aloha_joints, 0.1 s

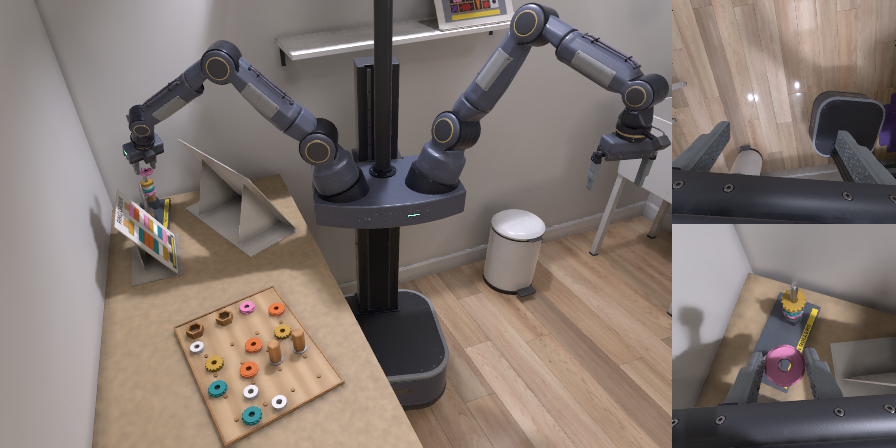R joints 97 25 -1 76 -27 41 -117, -94 -770 1027, -40 -30 -87, -60 80 1, 43. L joints 31 13 -2 83 -17 73 -29, 387 497 1120, 0 0 -100, 0 -100 0, 110. Torso joints 588. Base. Camera 1331 -228 1730, -82 4 -57, 8 100 -5
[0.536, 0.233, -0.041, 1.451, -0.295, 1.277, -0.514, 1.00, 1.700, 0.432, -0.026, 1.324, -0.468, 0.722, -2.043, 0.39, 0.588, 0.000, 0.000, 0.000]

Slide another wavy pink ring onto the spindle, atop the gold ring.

[0.536, 0.233, -0.041, 1.452, -0.296, 1.276, -0.513, 1.00, 1.797, 0.497, 0.008, 1.207, -0.403, 0.735, -2.165, 0.30, 0.588, 0.000, 0.000, 0.000]
